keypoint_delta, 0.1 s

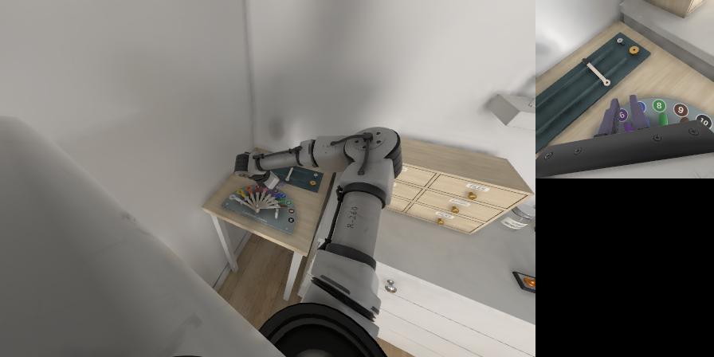R 52 537 532, 56 73 38, 57 0 -82, 19. Camera 1418, 0 70 72, 100 0 0

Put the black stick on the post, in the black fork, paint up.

R545500532457502528474502545
